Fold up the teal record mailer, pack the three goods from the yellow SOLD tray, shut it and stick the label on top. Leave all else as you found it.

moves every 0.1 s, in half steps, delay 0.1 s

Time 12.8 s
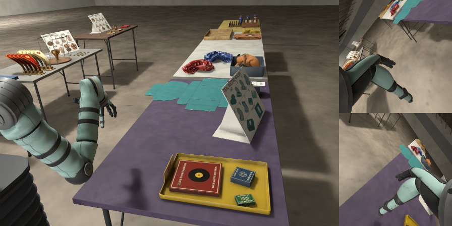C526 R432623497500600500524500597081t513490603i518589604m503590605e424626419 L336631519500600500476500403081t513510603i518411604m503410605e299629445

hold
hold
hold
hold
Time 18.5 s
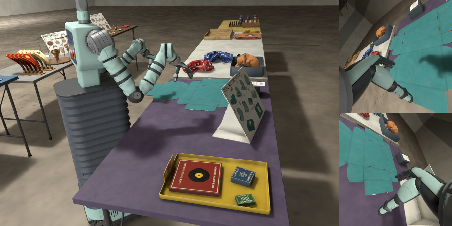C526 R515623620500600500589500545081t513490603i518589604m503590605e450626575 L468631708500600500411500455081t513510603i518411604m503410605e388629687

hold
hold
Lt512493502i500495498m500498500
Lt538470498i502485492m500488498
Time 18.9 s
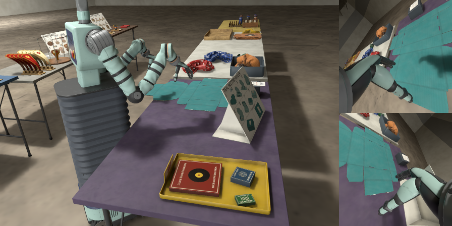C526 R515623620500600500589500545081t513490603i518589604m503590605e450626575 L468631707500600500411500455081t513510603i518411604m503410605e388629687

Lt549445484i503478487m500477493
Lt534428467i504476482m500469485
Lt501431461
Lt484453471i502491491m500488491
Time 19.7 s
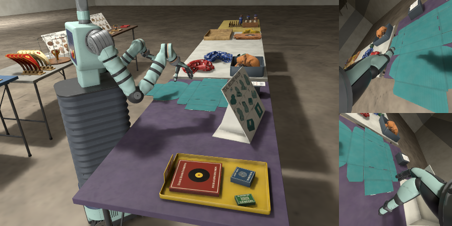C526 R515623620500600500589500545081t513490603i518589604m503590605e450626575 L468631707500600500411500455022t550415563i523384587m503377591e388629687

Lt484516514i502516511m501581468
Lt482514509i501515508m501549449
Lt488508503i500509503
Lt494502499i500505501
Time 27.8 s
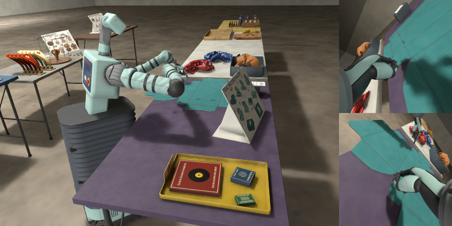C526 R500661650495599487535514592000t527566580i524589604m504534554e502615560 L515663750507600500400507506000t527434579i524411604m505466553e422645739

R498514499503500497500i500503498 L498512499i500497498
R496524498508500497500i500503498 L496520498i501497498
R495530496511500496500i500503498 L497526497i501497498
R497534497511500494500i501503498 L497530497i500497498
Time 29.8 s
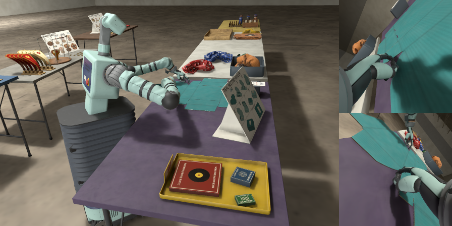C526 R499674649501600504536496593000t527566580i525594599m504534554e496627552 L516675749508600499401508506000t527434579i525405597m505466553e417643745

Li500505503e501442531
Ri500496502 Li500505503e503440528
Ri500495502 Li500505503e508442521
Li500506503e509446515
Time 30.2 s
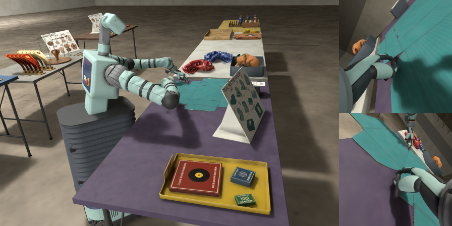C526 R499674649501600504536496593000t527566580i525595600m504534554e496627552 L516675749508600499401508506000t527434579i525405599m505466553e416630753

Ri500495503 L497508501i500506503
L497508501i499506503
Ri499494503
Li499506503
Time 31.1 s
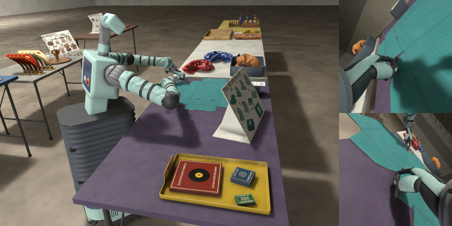C526 R500674651502600506536494593000t527566580i525590602m504534554e496628553 L515675748508600499401508506000t527434579i522405602m505466553e417623755

R518508523501502498500 L498508471
R514506517501502498500i498498501 L497506477501504507500
R500504511496502500500 L496506479502504505500e509494495
R474500504488500503500i498499501 L495508478501502503500
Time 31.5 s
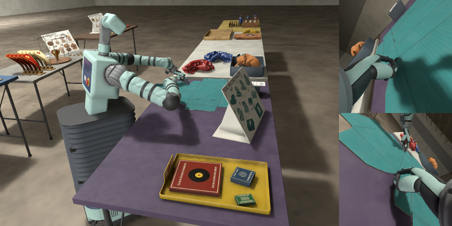C526 R503674656503599510537490592000t527566580i524589603m504534554e496631556 L515675743508600499401508507000t527434579i521406602m505466553e417623755

R453496503482500507500 L491508476i503507502
R439492504474498508500i501498501 L491508472501500503500
R436490506471498511500 L492508470i504507502
R440488512467498514500 L493508471500500504500i504509502
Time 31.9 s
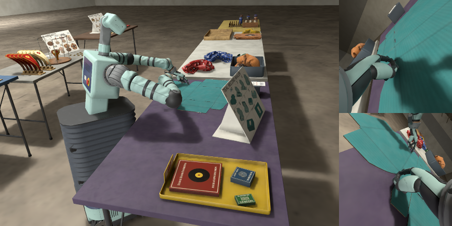C526 R493673656499600497537503593000t527566580i521593602m504534554e499630562 L515675739509600500401509506000t527434579i521406602m505466553e416623756

R442488516468496512500i502496502 L496508470
R444492519474496510500 L499508469500500504500i504509503
R445496521482496507500i503496501 L503508469i505509503
R447500526 L508508468500500504500
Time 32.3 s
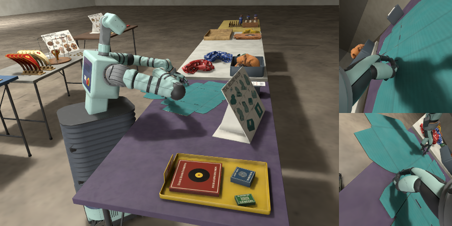C526 R481670660492597479536523591000t527566580i521593602m504534554e504626577 L515675733509600500401509505000t527434579i522408602m505466553e417623755

R453502532494498504500i504497501 L509510471i505509502
R464500532489498504500i504497501 L511510474i504508502
R474498534487498505500i505499500 L514510478i504507502
R481498538486498507500i505499500 L518510480501500507500
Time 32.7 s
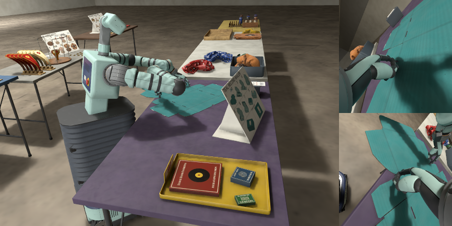C526 R472669668490596473534529589000t527566580i522587604m504534554e505624594 L518675728510600499401510504000t527434579i525411603m505466553e421624752

R486500537489498506500 L520512480
R491500535 L521512483i502504501
R492494527i504506498 L516506488i502503501
R492480512497498501500i503508497 L512492497i501502501
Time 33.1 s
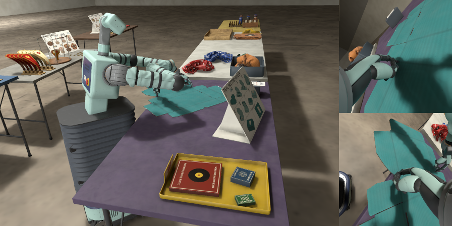C526 R469668674488594469533533588000t527566580i525584604m504534554e505623602 L522674725509600499400509503000t527434579i527412603m505466553e425625749

R499470502500498500500i502507497 L504478502
R508470497503500497500i499504499 L490470502503502508500i498500500
R527478494509502495500i497501500 L469468501501502512500i497496499
R558490493516506494500e503522449 L444468503503504519500i497495498
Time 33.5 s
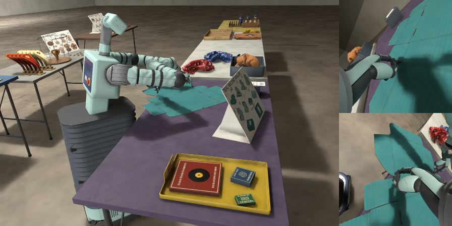C526 R472663675490595471533530589000t527566580i526593602m504534554e506619602 L520670726504600500400504505000t527434579i526412604m505466553e425620750

R585498492522508490500 L427472507502506525500i498495498
R596502490525510487500 L420474508503508528500
R600504492525510487500 L419474510502508529500
R601506495525510487500 L416476511501508531500
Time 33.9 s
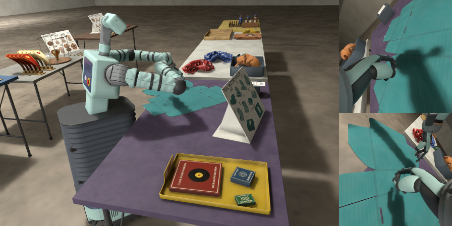C526 R493664675496599489541512590000t527566580i525592602m504534554e505625587 L503664728485599503402485510000t527434579i524408602m505466553e418613757

R596506495525510487500 L419478510501508531500e477460516
R588506495525508489500 L426478509503506528500
R568504495519506491500 L443482505502504521500
R534502498510504493500 L471490502501502513500
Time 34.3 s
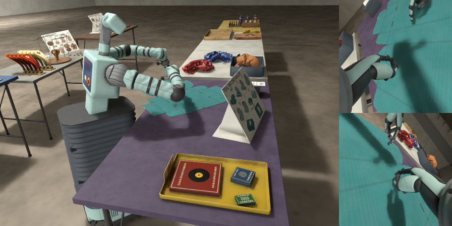C526 R512665674503600506547493588000t527566580i525592602m504534554e503629577 L487660730468594506407467514000t527434579i524408602m505466553e412605761

R509500500503502497500
hold
hold
hold
hold
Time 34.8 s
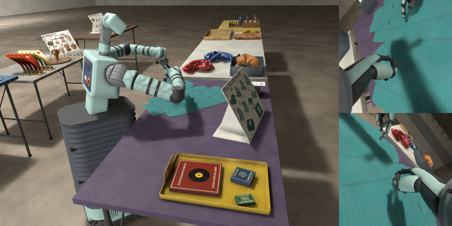C526 R513665674504600507548492588000t527566580i525592602m504534554e503630576 L486660730465593506408464514000t527434579i524408602m505466553e412605761

hold
R496496498 L497496497
hold
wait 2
R509498524500502500500 L476498474499504502500
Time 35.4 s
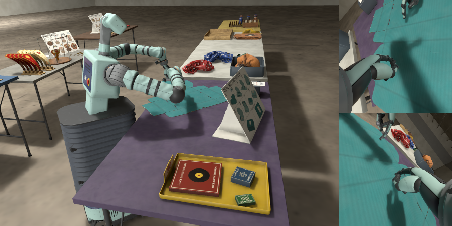C526 R513665674504600507548491588000t527566580i525592602m504534554e503630576 L486659730465593506408464514000t527434579i524408602m505466553e412604761

R524500550500504500500 L456498447500506504500
R531502564500506500500 L444498433502508505500
R534502572501508498500 L440498427501510507500
R536500575501508498500 L438498422501508507500
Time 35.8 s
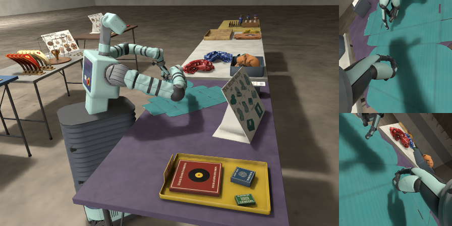C526 R518666683504600507550492586000t527566580i525592602m504534554e503630586 L478660720463593508409462518000t527434579i524408602m505466553e411603761

R536502575503508499500 L437498421501508507500
R535502573503508499500 L437498421500510509500
R536504571501508498500 L438500422500510509500
R531506564501506498500 L447502432501508507500
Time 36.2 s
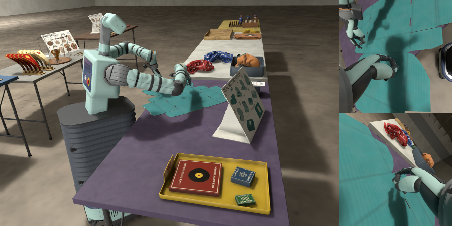C526 R527667702504600507555492583000t527566580i525592602m504534554e501629609 L463660702458590512413456524000t527434579i524408602m505466553e415601759

R524506550502504496500 L456504445499506506500
R515510531502504496500 L472508464
R507516514 L487514481
R503524503 L494524493
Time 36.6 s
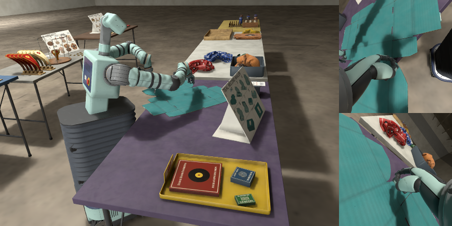C526 R532669712505600506558492581000t527566580i525592602m504534554e498628617 L455661692456589514416454527000t527434579i524408602m505466553e419601757

R499526497 L499528497
R491516490 L506518501499500497500
R485502485502498501500 L514506502499498493500
R482498481 L518502504498498490500
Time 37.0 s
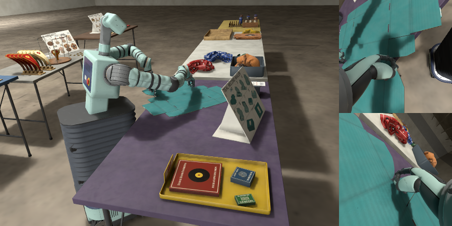C526 R531674711505600507558491581000t527566580i525593601m504534554e497631616 L456667692457589513415455527000t527434579i524408602m505466553e419606757

R485498480500498500500i499499501 L518500504498498490500
R501498478 L513500510498498490500
R516498479i500498501 L507500514499500493500
R528498475 L506500520499500493500
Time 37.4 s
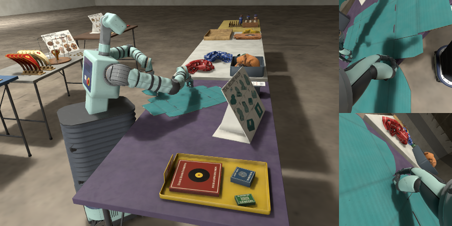C526 R530674708505600508557491582000t527566580i524594602m504534554e498632613 L459668693462592511412461527000t527434579i524408602m505466553e417607758

R534498473i499497501 L511500525499500493500
R532498473 L511502525498500495500
R530498472 L512500527
R528498475 L514498528501498498500
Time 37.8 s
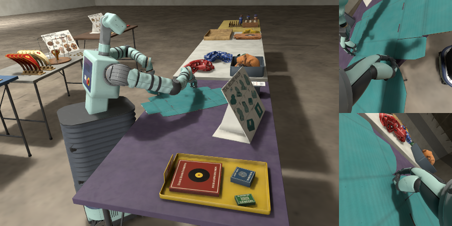C526 R537674702505600508557491582000t527566580i525593602m504534554e500631608 L462668699467594510410466528000t527434579i525407602m505466553e411608761

R528498477500498500500 L515498531501498498500i499501501
R526498476 L517500532
R525498478 L516500533499500497500
R522498479i499497500 L516500533500498496500i498500500
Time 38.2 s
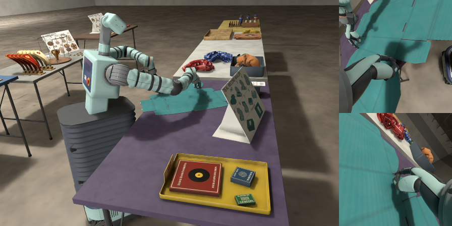C526 R544674697505600508556491583000t527566580i525593602m504534554e501630606 L466669706468594509410467527000t527434579i525408602m505466553e408608762

R520498480 L514500533500498496500
R519498482 L514500533500498496500
R517498481500498500500 L517500532500498496500
R516498479i499499501 L518502532500498496500
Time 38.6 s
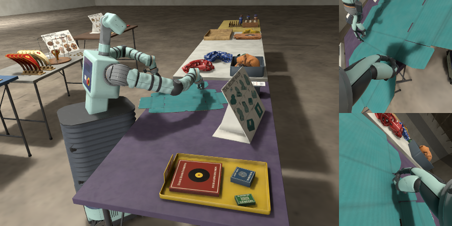C526 R548674694505600508556491583000t527566580i524591601m504534554e502630604 L470669714471595508408470526000t527434579i524408602m505466553e404609763

R517498472 L520502533499498493500
R519498462498498499500 L526504536498498490500
R519498454i499497501 L534506537499498488500
R516498446500498500500 L536506532498496486500
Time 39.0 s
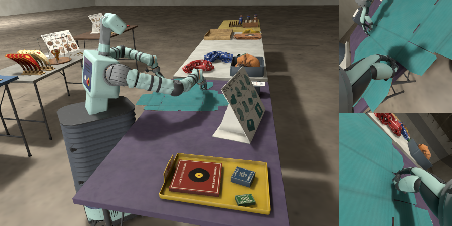C526 R553674687505600508554491584000t527566580i524593601m504534554e503630598 L475670722477597506406476526000t527434579i524408602m505466553e402610764

R514498440499496502500i499497502 L535506524497496483500
R510498439499496502500i499497502e506496452 L535508516497496483500
R508498438 L537508510497496481500
R506498437500498500500 L541508507496496479500i500499499
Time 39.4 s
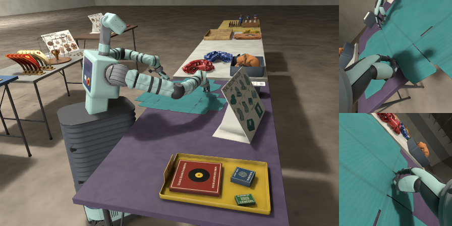C526 R555674676505600508552491585000t527566580i524594602m504534554e504630589 L483672726487599502404487524000t527434579i524408602m505466553e401613764

R505500441500496500500i500496501 L545510507495496478500
R503500449499496502500 L548508510496496479500
R503498455499496502500 L550506516497496481500i500499500
R499498467499496502500 L553504519499496488500i499500500
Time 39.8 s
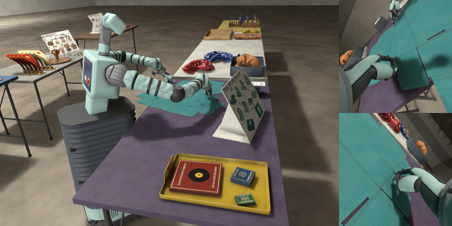C526 R557674662505600508550490586000t527566580i524592602m504534554e503630576 L495674729505600499402505522000t527434579i524408602m505466553e403621762

R501498478497496501500i500497501 L551500523500496496500i499500500
R501500487 L548498526501496498500i500499500
R499500493500498500500i501498501 L542498528501496498500i500499500
R497500497500498500500 L527498519
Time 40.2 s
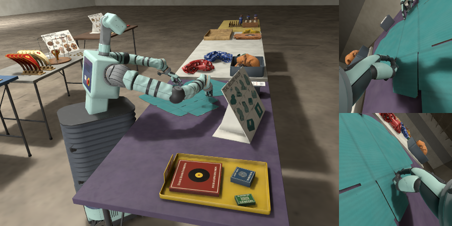C526 R557674658504600508548491587000t527566580i524592602m504534554e503629574 L505674734508600498402508519000t527434579i524408602m505466553e409622760

R498498499
hold
Li500499500
Ri500497500 L502498501
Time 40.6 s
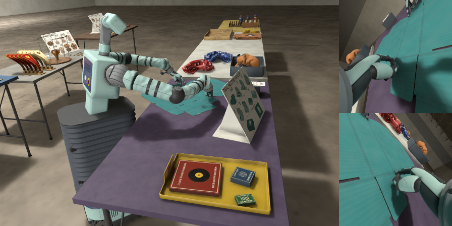C526 R557674658504600508547491588000t527566580i524592602m504534554e503629574 L509674736509600498402509518000t527434579i524408602m505466553e411622758

R497498501500498500500 L517498512
R497498503 L530498522500498500500
R498500504500498500500 L531498523
R498496504i501499501 L524496520500498500500i499499499
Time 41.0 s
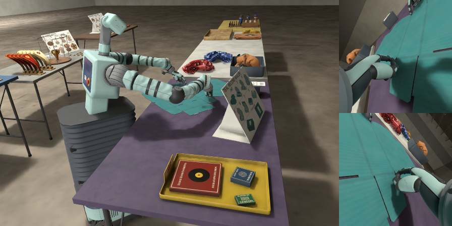C526 R557674658504600508547491588000t527566580i524591602m504534554e503630574 L512674739509600498402509518000t527434579i525408602m505466553e414622757

R500480500 L511480514
R502466496498498499500 L500466509502498501500
R494464499498496499500i500501500 L489464495
R481474509497492501500i500502499 L479470478501496498500
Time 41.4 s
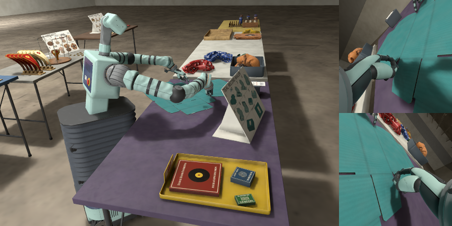C526 R558670658504600508546491589000t527566580i525590603m504534554e503627574 L515670742508600498402508517000t527434579i524407601m505466553e416620756

R466482522497482501500 L465476456499494497500i501501501
R452484533497474501500 L452480437500494500500
R440486541497470501500 L441482421500494500500
R437488544496468500500 L434486412498494499500
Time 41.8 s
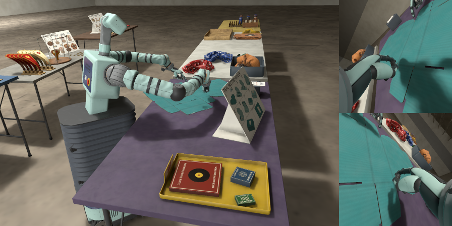C526 R550667664503600506532493595000t527566580i525592602m504534554e504626577 L507666731510600499401510513000t527434579i524408602m505466553e410618760

R434490545496466500500 L433488409498492499500
R433492547495466502500 L433488411500492500500
R435492548495466502500 L433490409499494502500
R437492544495466502500 L435492410499494502500
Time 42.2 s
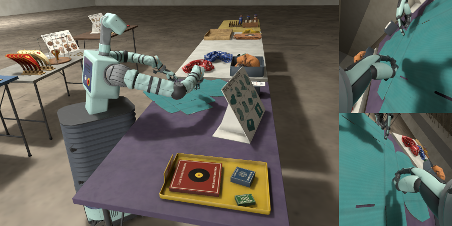C526 R537666673502600503510496599000t527566580i525592602m504534554e505626582 L495663714511599500401511507000t527434579i525408602m505466553e407619761

R441490539497470501500 L440490418500494500500
R450492534497474501500 L448490431498494499500
R469494521497484501500 L469494457
L488496482
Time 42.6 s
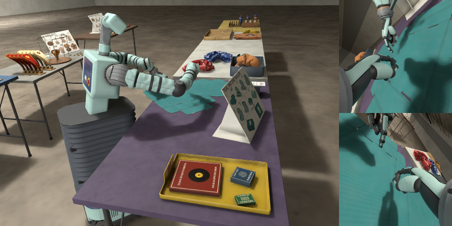C526 R524664683500600500485500599000t527566580i525592602m504534554e505626592 L481662696512599499401512502000t527434579i525408602m505466553e411623758

R497496501 L496498494501500503500
hold
hold
hold
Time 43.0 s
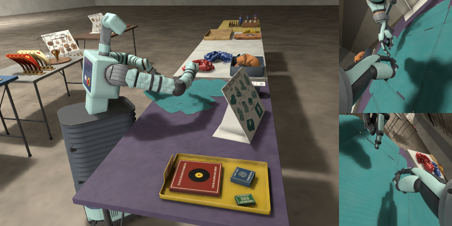C526 R523664683500600500484500599000t527566580i525592602m504534554e505626592 L481662695511599500401511502000t527434579i525408602m505466553e412622758

Lt500502502i499500500
Lt499513513i496500501m500500502
Lt494539526i492502501m500499504
Lt490561523m501499506
Lt488559511i493503501
Lt490540500m500499504
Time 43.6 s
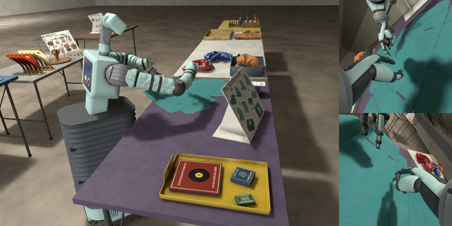C526 R523664683500600500484500599000t527566580i525592602m504534554e505626592 L481662695511599500401511502018t523468604i518410603m505465557e412622758

Lt494521496m500498503
Li499501500
hold
Rt500499502i499500501 Lm500500501
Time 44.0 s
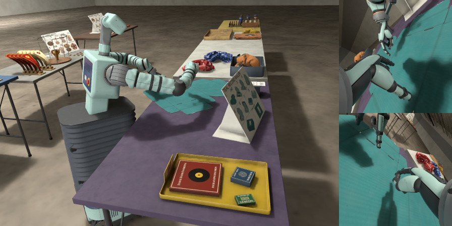C526 R523664683500600500484500599000t527566580i525592602m504534554e505626592 L481662695510599500401511502059t513509604i513412604m505463562e412622758

Rt499487514i496500501m500500501
Rt495464525i492498502m500501504
Rt491442523i492497502m501502506
Rt488443512i493497501m501501505
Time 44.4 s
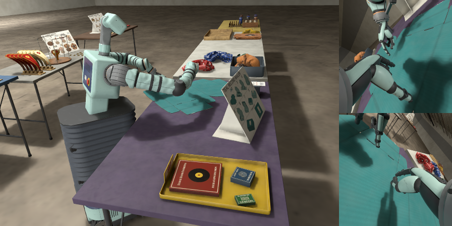C526 R523664683500600500484500599000t526553594i520592603m504534555e505626592 L481662695511599500401511502059t513510603i513414605m505464563e412622758

Rt489456499m500501504
Rt493476496m500501503
hold
hold
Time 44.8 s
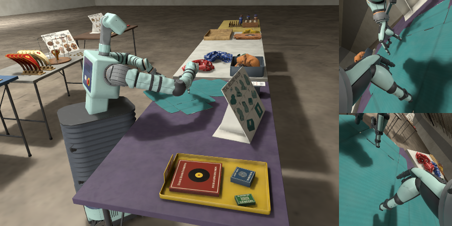C526 R523664683500600500484500599056t514494604i514589604m505536561e505626592 L481662695511599500401511502059t513510603i513414605m505464563e412622758

R500502496t499506501i499497501 L493498462500496496500t500493501i499503500
R501508494t500510498i499492501 L488500424500492491500t500490498i499508496
R504512491t500512493i499489497 L486500404501490487500t500486493i500511491
R504514491t500506494i500490493 L485502397501488487500t500487487i500509488e571548424
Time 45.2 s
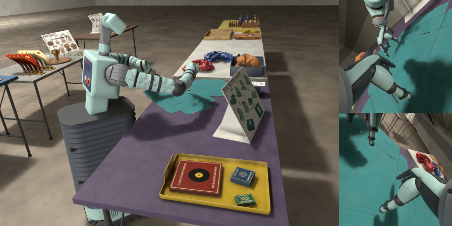C526 R524666682500600500484500599048t512499604i513583605m505536562e505627591 L479662685515599500401515498046t513502603i512423605m505464563e421629750

R501514492t500503494 L482504398499488487500t500490489i500507489e567550414
R501514494t500501498i500499498 L480504408501488487500t500493499i501506499m500500499
R500514496t500508498i500494501m500500499 L478506431500490489500t500501499i500500498m500499500
R499512497t500501499i500499498m500501500 L479508453502490490500t500499499i500500499m500499500
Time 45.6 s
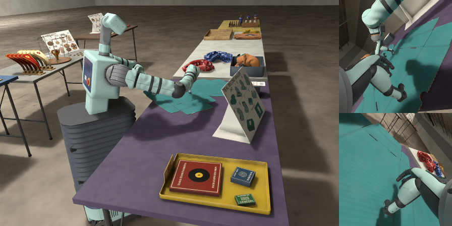C526 R525669681500600500484500599040t513504597i513575599m505536562e504629591 L477664666523597502403523490030t513490593i513432594m505464562e431638735

R497512501t500499499 L479510469501490492500t500488496i501511496m500500498
R497512501m500500501 L480512476501490494500t500500498i500500498m500501500
R498512499 L484512482500492496500t500496498i500504498
R498510499 L488510488502494496500t500505499i499495500m500500501e495516482
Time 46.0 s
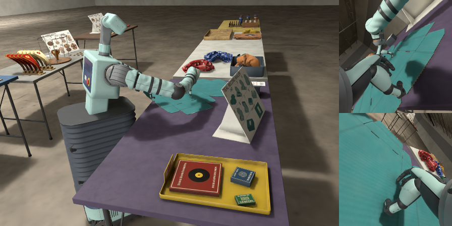C526 R525673681500600500484500599038t513505596i513574597m505537562e503631591 L473666658529596505406529483021t513484591i514437591m505463561e431649723

L493506492e500506491
R498508499500498500500 L497502497501498498500e502502496
Li500499500
Rt500499501
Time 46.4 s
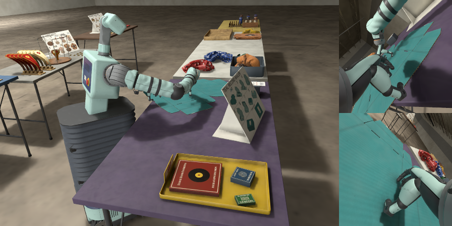C526 R525673681500600500484500599038t513505595i512574596m505537563e503631591 L471668656530595506407531480028t513488590i513433591m505463562e430652720

hold
Ri500500501
Rt500499501
hold
L499496502
Rt500498501
Ri501501501
hold
R498510499t500498502
hold
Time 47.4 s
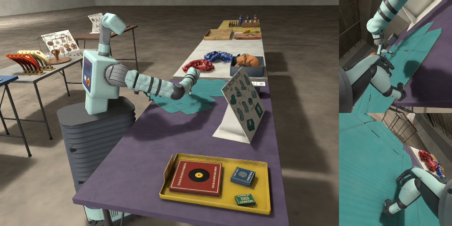C526 R525673681500600501484500599038t513504596i513574597m505537563e503631591 L471668656530595507407531480028t513489590i513433591m505463562e430652720

L501504503
L504516506
L504522506
L504522506
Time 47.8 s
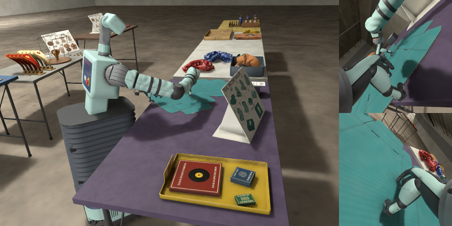C526 R525673681500600500484500599038t513504596i513574597m505537563e503631591 L472671657530595507407531480028t513489590i513433591m505463562e431651722

Ri500502501 L506514505
L509504504
L511500505
L512498508e510478513
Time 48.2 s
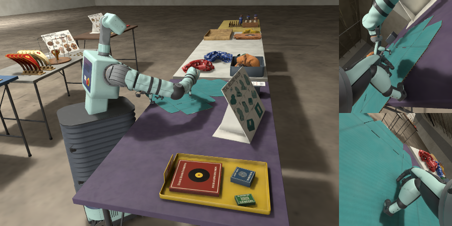C526 R525673681500600500484500599038t513505596i513573597m505537563e503631591 L474673658530595507407531480028t513489590i513433591m505463562e431649724

L508494506
L506490505499500497500
Rt500498500i501502500 L500488500498500499500
L491490496499500506500t498498499
